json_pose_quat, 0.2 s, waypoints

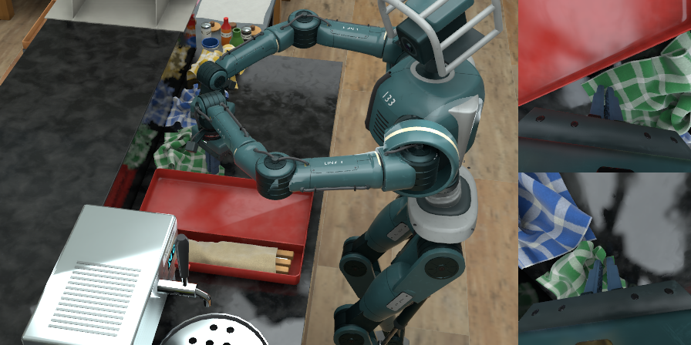R 569 -53 15, 1 0 -100, -99 17 -1, 9. L 545 67 14, 1 0 -100, 79 -61 1, 5. Base. Camera 204 1533 1359, 11 -73 -67, -99 -16 1
{"right": {"position": [0.569, -0.053, 0.015], "rotation": [0.004, -0.646, 0.763, -0.002], "gripper": 0.009}, "left": {"position": [0.545, 0.067, 0.014], "rotation": [0.003, 0.897, 0.442, 0.003], "gripper": 0.005}, "base": [0.000, 0.000, 0.000]}

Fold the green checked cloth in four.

{"right": {"position": [0.568, -0.053, 0.014], "rotation": [0.001, -0.646, 0.763, 0.000], "gripper": 0.010}, "left": {"position": [0.544, 0.069, 0.012], "rotation": [0.000, 0.897, 0.442, 0.001], "gripper": 0.010}}
